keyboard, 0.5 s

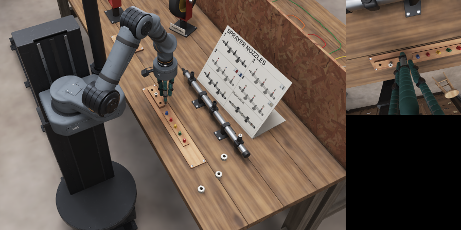R -30 1353 1229, 0 100 -1, 85 0 -52, 28. Base. Camera 1426, 0 77 64, 100 0 0

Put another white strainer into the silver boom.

> a1 f15 w1
